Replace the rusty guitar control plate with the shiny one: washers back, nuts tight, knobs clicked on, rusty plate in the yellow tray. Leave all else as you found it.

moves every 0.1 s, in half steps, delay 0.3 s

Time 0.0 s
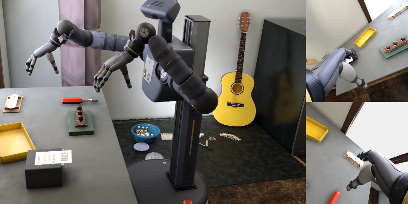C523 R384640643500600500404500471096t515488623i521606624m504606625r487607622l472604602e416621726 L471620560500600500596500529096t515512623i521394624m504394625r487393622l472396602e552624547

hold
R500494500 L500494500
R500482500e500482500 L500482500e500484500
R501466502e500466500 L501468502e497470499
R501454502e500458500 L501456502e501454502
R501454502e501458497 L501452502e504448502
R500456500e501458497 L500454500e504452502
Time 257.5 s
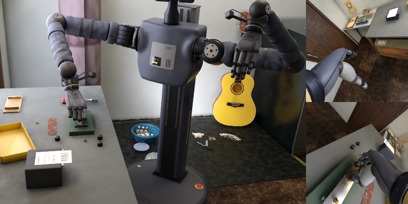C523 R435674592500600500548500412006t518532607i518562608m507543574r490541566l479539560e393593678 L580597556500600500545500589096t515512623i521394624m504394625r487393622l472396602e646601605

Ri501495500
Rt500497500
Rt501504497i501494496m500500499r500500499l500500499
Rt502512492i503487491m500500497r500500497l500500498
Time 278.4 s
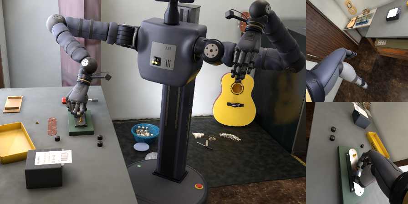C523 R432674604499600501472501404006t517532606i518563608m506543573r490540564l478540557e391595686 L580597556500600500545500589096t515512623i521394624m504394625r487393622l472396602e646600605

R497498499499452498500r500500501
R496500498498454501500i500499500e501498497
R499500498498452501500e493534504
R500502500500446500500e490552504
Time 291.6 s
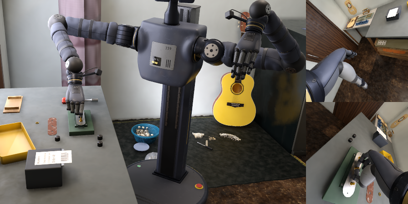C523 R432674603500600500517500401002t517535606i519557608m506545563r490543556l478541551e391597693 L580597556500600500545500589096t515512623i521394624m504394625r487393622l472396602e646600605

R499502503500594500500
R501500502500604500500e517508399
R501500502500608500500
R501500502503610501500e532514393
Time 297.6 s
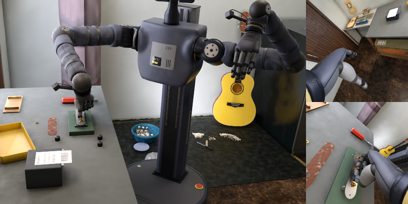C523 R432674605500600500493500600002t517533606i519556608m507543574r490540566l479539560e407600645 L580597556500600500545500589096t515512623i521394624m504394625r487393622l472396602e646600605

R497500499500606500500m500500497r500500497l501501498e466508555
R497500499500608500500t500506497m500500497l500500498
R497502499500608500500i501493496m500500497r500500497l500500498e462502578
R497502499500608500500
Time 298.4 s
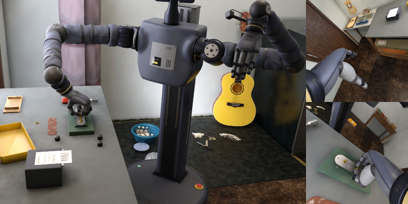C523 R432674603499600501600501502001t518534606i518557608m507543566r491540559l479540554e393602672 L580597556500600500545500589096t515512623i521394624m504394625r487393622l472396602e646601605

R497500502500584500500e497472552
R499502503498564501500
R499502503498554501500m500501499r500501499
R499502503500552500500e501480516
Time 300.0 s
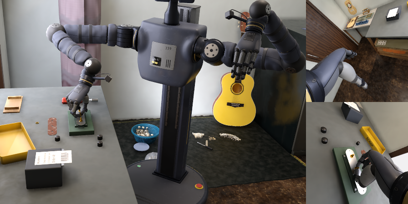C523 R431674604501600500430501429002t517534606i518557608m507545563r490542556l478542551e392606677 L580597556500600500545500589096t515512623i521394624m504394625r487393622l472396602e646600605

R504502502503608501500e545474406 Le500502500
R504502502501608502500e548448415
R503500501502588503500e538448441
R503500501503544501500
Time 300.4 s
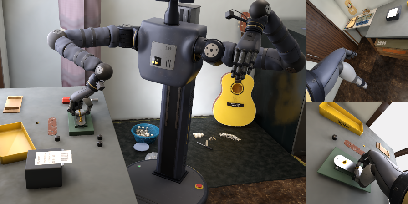C523 R431674604501600499400501503002t517534606i518557608m507545563r490542556l478542551e400605656 L580597556500600500545500589096t515512623i521394624m504394625r487393622l472396602e646600605

R500500500502512499500
hold
Rt500505498i501493497r500501499
R500500500501496502500t500503499i501496498r500501500
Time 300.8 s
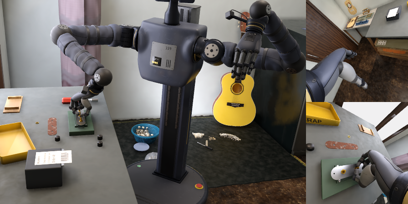C523 R432674605500600500410500543002t517534606i518557608m507545563r490542556l478542551e405599648 L580597555500600500545500589096t515512623i521394624m504394625r487393622l472396602e646601605

R500500500500492500500t500501500i500499500r500499500
R500502500500470500500t500499500i500502500r500499500
R499502498500430500500t500497500i500503500e485480526
R499500498500402500500t500496500i499504500
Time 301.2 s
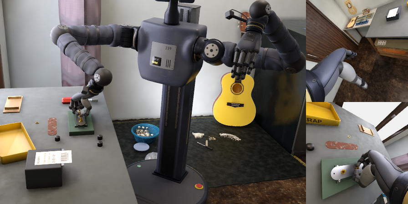C523 R432674605500600500409500540002t517534606i518557609m507545563r490543556l478542551e405599648 L580597556500600500545500589096t515512623i521394624m504394625r487393622l472396602e646600605

R500500500500392500500t500497500e466476566
R498500501500392500500t501500500i499503499m500499505r500499504l500499503
R499498498500392500500t500501500i500502499m500499506e460488598
R499498498499392498500m500500506r500499507l501497504e463512613
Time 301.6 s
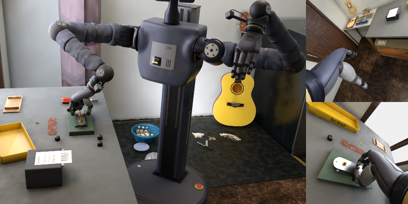C523 R432675604500600500403500475007t517531606i518561609m507545563r490542556l478542551e400595658 L580597555500600500545500589096t515512623i521394624m504394625r487393622l472396602e646601605

R500500500499392498500m500500506l501499504
R500500500497398499500m500500505r500500504l500500503
R499500498499412498500m500499504l500500503e491492569
R500500500500420500500r500500502
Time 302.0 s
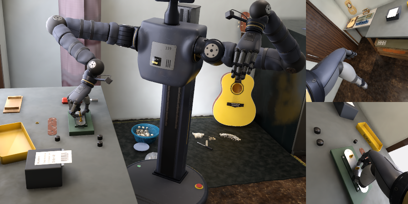C523 R432675604500600501453501412007t517532606i518563608m507544570r490540563l479539556e392596681 L580597556500600500545500589096t515512623i521394624m504394625r487393622l472396602e646600605

R499498498499432498500e503472519
R499498498499444498500l500500501
R498500497500452500500r500500501
R497502499500454500500e501496494
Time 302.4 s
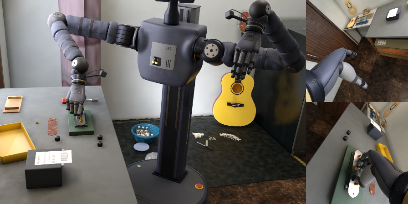C523 R432675604500600501513501401006t518532606i518563608m507543574r490540565l479539559e391592691 L580597555500600500545500589096t515512623i521394624m504394625r487393622l472396602e646600605

R497500499500452500500e495528503
R500500500500448500500m500500501e492548503
R501500502500442500500
R501500502500438500500
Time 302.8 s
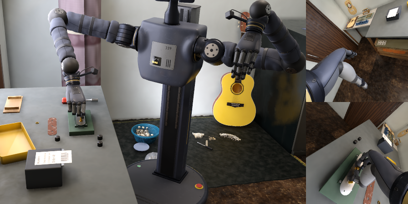C523 R432675604500600501548501412006t517532606i518563608m507543574r490540566l478539559e392591690 L580597555500600500545500589096t515512623i521394624m504394625r487393622l472396602e646601605

R502500499499430498500
R504500500499414498500
R503500501500400500500e511516424
R503500501500394500500
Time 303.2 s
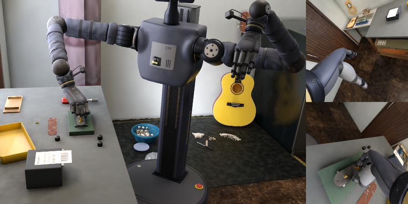C523 R432675604499600501578501438006t517532606i518563608m507543574r490540566l478539559e391598688 L580597556500600500545500589096t515512623i521394624m504394625r487393622l472396602e646600605

R503500501500392500500e525508409
R501500502500392500500
R498500501499392503500e537496413
R499502503499392503500
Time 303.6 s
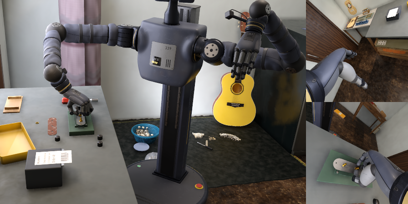C523 R433675604500600500598500519006t517532606i518563608m507543574r490540566l478539559e394603668 L580597555500600500545500589096t515512623i521394624m504394625r487393622l472396602e646601605

R499498503501392502500e539492431
R497500502501390502500
R497500502499390503500e531486455
R497500502499392503500
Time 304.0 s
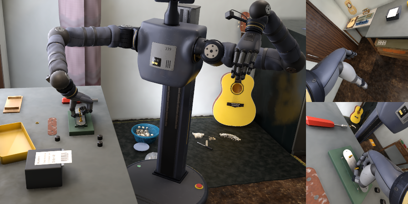C523 R433675604501600499561500579006t517532606i518563608m507543574r490540566l478539559e400603655 L580597555500600500545500589096t515512623i521394624m504394625r487393622l472396602e646600606

R497500502499410503500e518478479
R498500501501452502500
hold
hold
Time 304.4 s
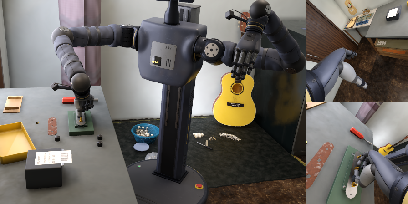C523 R432674605501600500484500599006t517532606i518562608m507543574r490540566l478539559e407601645 L580597555500600500545500589096t515512623i521394624m504394625r487393622l472396602e646601605

hold
Rt500501500i500499500
R501500502498504501500t500505500i500495500
R500500500498508501500
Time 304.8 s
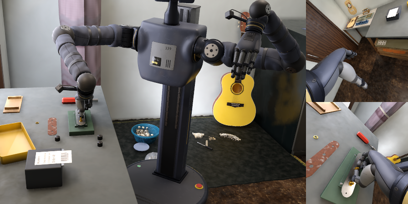C523 R432674605500600501471499596006t517532606i518562608m507543574r490540566l478539559e408599644 L580597556500600500545500589096t515512623i521394624m504394625r487393622l472396602e646600605

R500500500499510498500t500502500i501495500
R500502500500514500500t500498500i500495500
R501502502500520500500i500495500
R500500500500526500500t500500499i500499499
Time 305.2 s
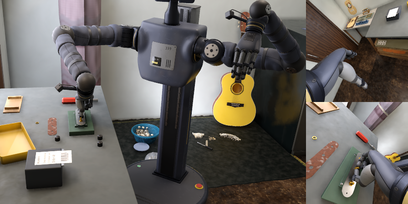C523 R432674604500600500475500597002t517534607i518558608m507543574r490540566l478539559e408599644 L580597555500600500545500589096t515512623i521394624m504394625r487393622l472396602e646600605

R499500498500544500500t501503498i501498498m500500498r500500499l501500499
R501500497500564500500t501506497i501496496m500500497r500500497l501500497e488510515
R502500499499582498500t501504499i501496498
R500500500499596498500t500503498m500500497r500500497e472510541
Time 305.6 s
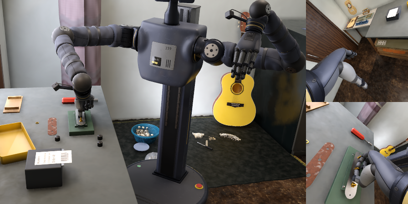C523 R432674605499600500499500600002t517533606i519557608m507543574r490540566l478539559e407601646 L580597556500600500545500589096t515512623i521394624m504394625r487393622l472396602e646600605

R500500500500604500500t500504498i501495497m500500497r500500497l501501498
R499500498500606500500t500505498i501494497m500500497l501501498e466502562
R499500498500606500500m500500497r500500497l500501498
R497500499500606500500m500500497r500500497l500500498e465498583
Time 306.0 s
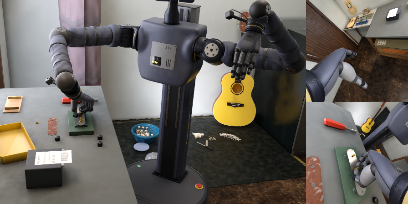C523 R433674604500600500556500583001t518534606i519557608m507543571r490540563l479539556e403603651 L580597555500600500545500589096t515512623i521394624m504394625r487393622l472396602e646601605

R498500501499604498500m500500497l500500498
R498502501497604499500i501494496m500500497r499501497l500500498e473494593
R498502501498606501500
R497500502500602500500m500501498l500501499e488480578
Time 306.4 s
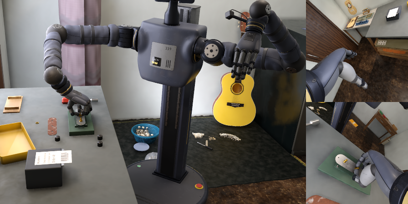C523 R432674604500600501599500516001t517534606i519557608m507544567r491540559l479540554e395603666 L580597556500600500545500589096t515512623i521394624m504394625r487393622l472396602e646600605

R497500502500586500500
R498500501498568501500m500501498r500501499l500501499
R498502501498562501500l500501499e502470525
R499502503500558500500r500501499e502474518
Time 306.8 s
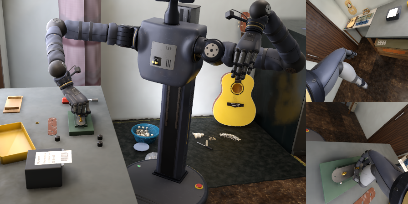C523 R432674603500600501581501442001t517535606i519557608m507544564r490541557l479541552e391600685 L580597556500600500545500589096t515512623i521394624m504394625r487393622l472396602e646601605

R499500503500554500500i501494497r500501499e498498520
R499500503500554500500
R499500503500554500500
R500502504500560500500
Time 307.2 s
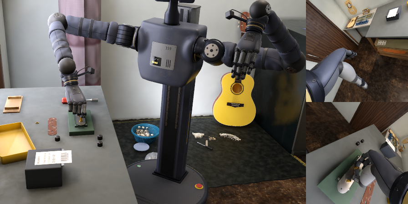C523 R432674603500600501546501411002t517534606i519557608m507545562r490542556l478542551e391595691 L580597555500600500545500589096t515512623i521394624m504394625r487393622l472396602e646600605

R499502503500568500500
R499500503500572500500
R499500503501584502500
R499500503501598502500i501493496e508506419
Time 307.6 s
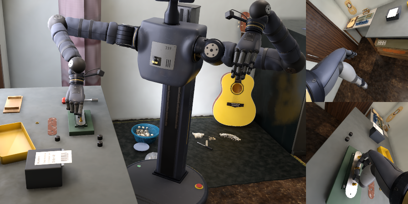C523 R432674604501600500497500400002t517535606i519557608m507545562r490543556l478542551e390599692 L580597555500600500545500589096t515512623i521394624m504394625r487393622l472396602e646601605

R499502503500604500500
R501500502501606502500e525506392
R502500503501606502500
R502500503501606502500e534518408
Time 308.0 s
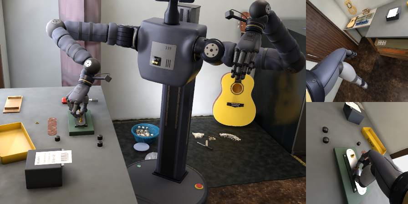C523 R431674604501600500440500420002t517535606i519557608m507545562r490543556l478542551e391601682 L580597556500600500545500589096t515512623i521394624m504394625r487393622l472396602e646601605

R502500503503574501500
R501500502503530501500
R501500502
hold
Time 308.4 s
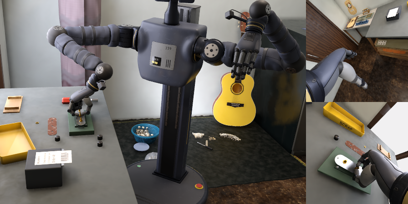C523 R431674604500600500401500488002t517534606i519557608m507545562r490543556l478542551e399604658 L580597555500600500545500589096t515512623i521394624m504394625r487393622l472396602e646600605

R501500502500500500500t501504498i501495497
R501500502500496500500t500502499i500498499
R501500502500490500500t500499500i500501500
R500500500500464500500t500498500i500502500
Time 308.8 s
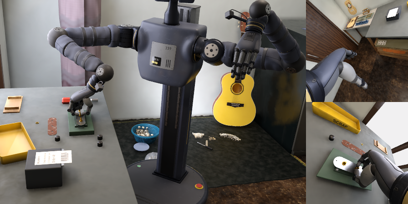C523 R431674604500600500400500491002t517534606i519557608m507545562r490543556l478542551e399604657 L580597555500600500545500589096t515512623i521394624m504394625r487393622l472396602e646600605

R500500500500430500500t500496501i500503500e476486555
R500500500500412500500t500498500i499504500m500500502r500499501l500499501
R500498500500408500500m500499506r500499504l500500503e473486585
R499498498499408498500l500499503
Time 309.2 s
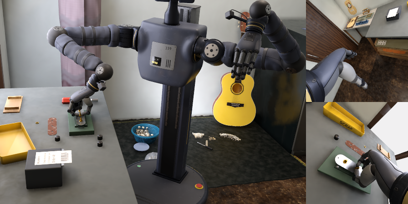C523 R432675604500600500404500471004t517533606i519558608m507545562r490543556l478542551e398604660 L580597555500600500545500589096t515512623i521394624m504394625r487393622l472396602e646600605

R499500498499408498500m499500506r500499507l501498506e481490594
R499500498499410498500m499500506l500499503
R499498498499412498500m500500505r500499505
R500500500499420498500m500500502r500500502l500500502e499484543
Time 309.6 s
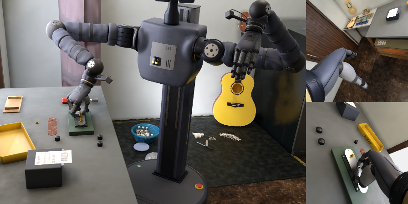C523 R432675604500600501446501416006t517532606i518562608m507544568r490541559l478541554e392601678 L580597556500600500545500589096t515512623i521394624m504394625r487393622l472396602e646600605

R499500498497434499500m500500502r500500502
R501498497499442498500e501472506
R499500498500444500500l501500501
R496500498500446500500e499498498
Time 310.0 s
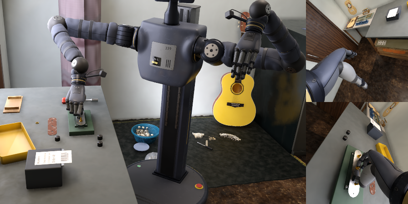C523 R432675604500600501506501400006t517532606i518562608m506544573r490540565l478540557e390598692 L580597556500600500545500589096t515512623i521394624m504394625r487393622l472396602e646600605

R499500498500448500500e498528497
R500500500500450500500l500499501e496540498
R501498502499466498500
hold
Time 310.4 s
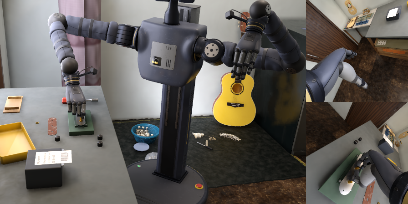C523 R432675603500600501551501414006t517532606i518562608m506543574r490540566l479540559e391597691 L580597556500600500545500589096t515512623i521394624m504394625r487393622l472396602e646600605

hold
hold
Rt500503500i500496499
Rt500505500i501495499
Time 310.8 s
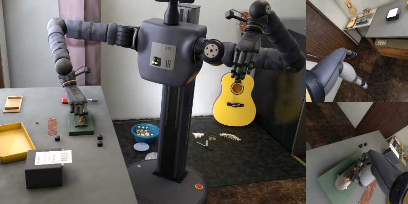C523 R432674604500600500563500422006t517532606i518562608m506543574r490540566l479539559e390601691 L580597556500600500545500589096t515512623i521394624m504394625r487393622l472396602e646600605

Ri501495500
R500500500i500495500
Rt500497500i499500500
Rt501505497i501494496m500500499r500500499l500500499
Rt502513492i503487491m500500497r500500497l501500498
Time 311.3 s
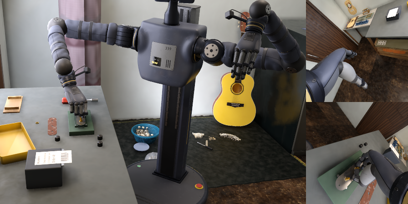C523 R432674604500600500563500422001t517535606i519558608m506543574r490540566l479539559e390601692 L580597556500600500545500589096t515512623i521394624m504394625r487393622l472396602e646600605

Rt503520488i504481487l501500497
Rm500500497r500500497
Rm500500497r500500497l501501497
R500500500500504500500m500500497r500500497
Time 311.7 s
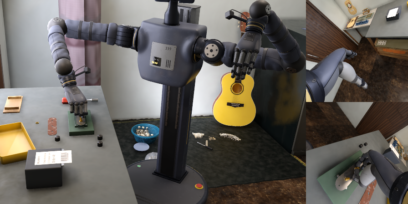C523 R432674604500600500563500422001t517535606i518558608m506543572r490540564l479539558e390601691 L580597556500600500545500589096t515512623i521394624m504394625r487393622l472396602e646600605

R500500500500508500500t502520487m500500497r500500497l500500498
R500502500500512500500i504481486m500500497r500500497l500500498
R500502500500524500500
R498504501500536500500m500500497r500501497l500501498
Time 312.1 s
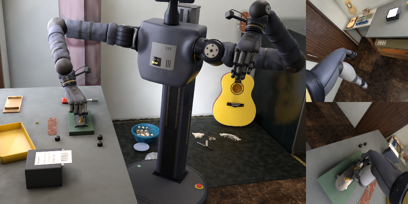C523 R432674603500600500561500421000t518535607i519557608m506543569r490540561l479540555e390600691 L580597556500600500545500589096t515512623i521394624m504394625r487393622l472396602e646600605

R498506501500546500500e498508515
R498506501500554500500e499528513
R498506501500562500500m500501498r499501499l500501499
R498506504500570500500
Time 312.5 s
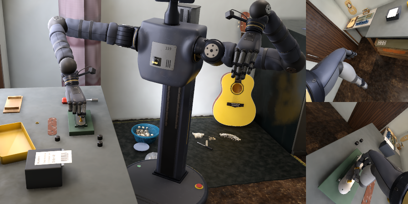C523 R432674604500600500543500410001t517535606i518557608m506544565r490541558l479540553e390599693 L580597556500600500545500589096t515512623i521394624m504394625r487393622l472396602e646600605

R497506502500576500500
R497506502500580500500t504520487r500501499l500501499
R497506502500582500500
R498506504502582499500
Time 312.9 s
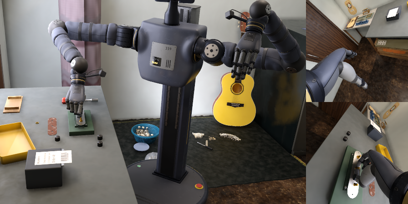C523 R432674604500600500488500401001t517535606i518557608m506545563r490542557l478541551e390605693 L580597556500600500545500589096t515512623i521394624m504394625r487393622l472396602e646600606

R498506504502582499500
R498506504503582501500e518510416
R498506504501558502500
R498506504501524502500
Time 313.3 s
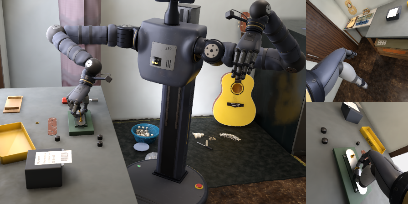C523 R432674604501600499439500421001t516535606i518557608m506545563r490542556l478542551e391607683 L580597556500600500545500589096t515512623i521394624m504394625r487393622l472396602e646600606

hold
hold
R498504504t506519488i504482488r500501500
R498502504t503509495i502491495
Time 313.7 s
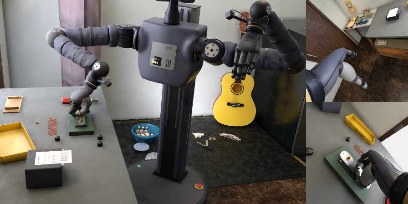C523 R432674604500600499417499445002t514534606i519557608m506545563r490542556l478542551e393609671 L581597555500600500545500589096t515512623i521394624m504394625r487393622l472396602e646601605

R499500506502502499500t500499500i500501500r500499500
Rt500498500i500502500r500499500
Rt499496500i499504500
Rt499495500i499504500
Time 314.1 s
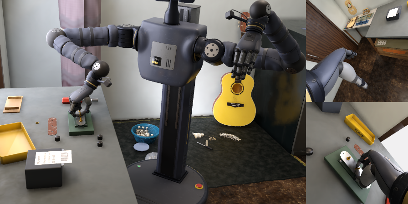C523 R432674604500600500417500445002t515534606i519557608m506545563r490543556l478542551e394609671 L580597555500600500545500589096t515512623i521394624m504394625r487393622l472396602e646601605

R500500500t501498500i499504500m500499505r500499504l500498504
Rt502500500m500498507l500499503
Rt503501500m500498508r500499507l501498506
Rm500500506l501499502
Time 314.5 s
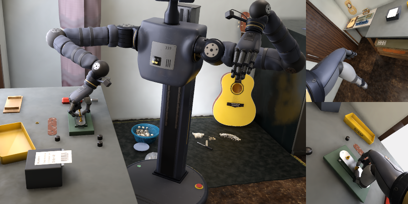C523 R431674604500600500416500445008t514530606i518561608m506544563r490542556l478542551e394609671 L580597556500600500545500589096t515512623i521394624m504394625r487393622l472396602e646601605

R500500500500494500500t501504500i500495500m500501505r500499506l501499505
R500500500500462500500t501505500
R500500500500432500500i501494500
R498498501498448501500i501494499
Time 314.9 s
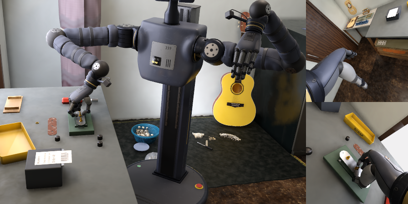C523 R431674604500600500417500445007t517531606i518563608m506543572r490541563l479540556e394609671 L580597556500600500545500589096t515512623i521394624m504394625r487393622l472396602e646601605

Rt500497500i501494500l500500501
Rt500504496i501493495m500500499r500501499l500500499
R502502499500504500500t501512492i503486490m500500497r500500497l500500497
R501502502500510500500t502519488i504482485e501494487
